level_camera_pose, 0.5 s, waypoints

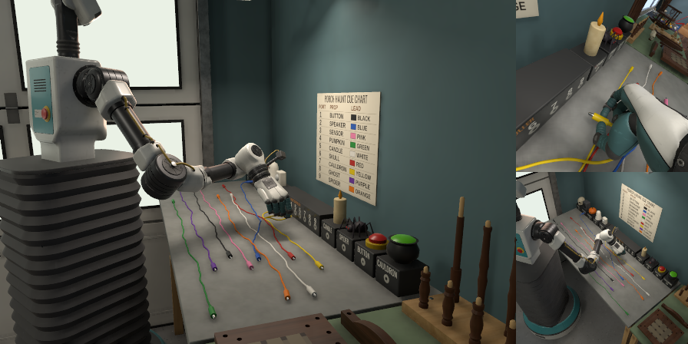R 74 375 1171, 21 97 11, 46 0 -89, 1, tips 17 34 106, 18 56 108, 7 45 62, -10 43 56, -22 42 51. Base. Camera 419, 0 19 98, 100 2 0
R519594543521597511546500411001t500500500i500500500m500500500r500500500l500500500 B500500500

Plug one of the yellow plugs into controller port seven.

R516599549518596521530515406000t501505498i501495498
